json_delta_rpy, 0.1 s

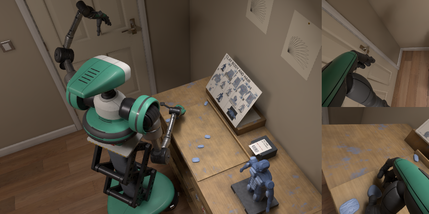R 424 -153 34, 2 26 -97, 100 -5 1, 25, tips 16 19 106, 16 75 107, 7 44 74, -10 40 66, -21 39 60. L 431 306 629, 0 0 -100, -100 0 0, 96, tips 15 12 123, 21 -106 124, 4 -106 125, -13 -107 122, -28 -104 102. Base. Camera -758 -822 1633, 56 37 -74, 47 -88 -9

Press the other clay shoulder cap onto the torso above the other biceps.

{}
